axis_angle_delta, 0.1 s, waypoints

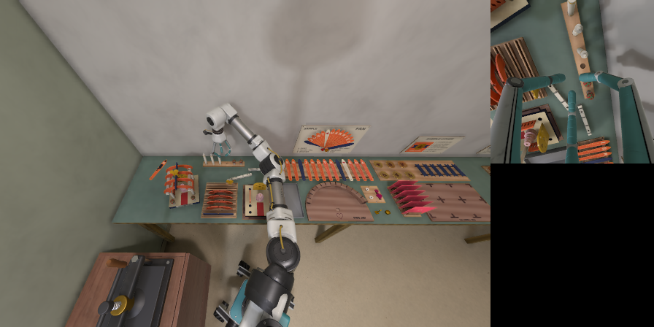R 593 -572 167, 2 -3 -100, -25 -97 3, 29, tips 0 -21 199, 18 10 199, -18 10 199. Base. Head -59 53. Camera 131 -75 963, 30 -51 -80, -86 -51 0

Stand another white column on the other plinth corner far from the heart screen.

position: 4.2 -1.1 -1.0; rotation: -0.86 -0.51 0.03 1.3; gripper: 2.8; thumb: 0.0 -0.1 -0.1; index: -0.1 0.0 0.0; middle: 0.0 0.1 -0.1
base: 0.1 0.0 0.0
head: 0.9 -0.1
